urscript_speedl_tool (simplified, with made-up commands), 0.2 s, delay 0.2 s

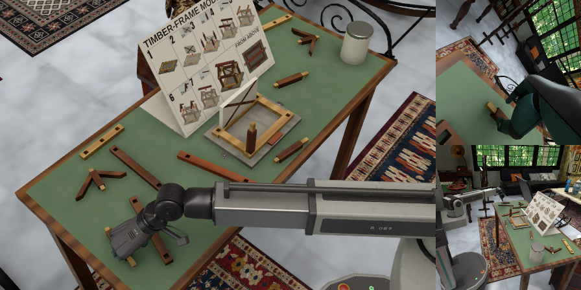R -226 1132 563, -22 94 26, -78 0 -63, 16, tips 15 21 122, 15 69 123, 6 36 87, -8 32 78, -18 32 71. Base. Camera 1188, 0 78 63, 100 0 0

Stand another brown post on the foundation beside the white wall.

speedl(in_tool([0.020, 0.002, 0.062, 0.00, 0.00, 0.00]), a=5)
rq_move(233)
set_thumb([-0.004, 0.017, 0.000])
set_index([0.000, -0.008, -0.002])
set_middle([0.000, 0.000, 0.000])
set_ring([0.000, 0.000, 0.000])
set_little([0.000, 0.000, 0.000])
set_base([0.000, 0.000, 0.00])
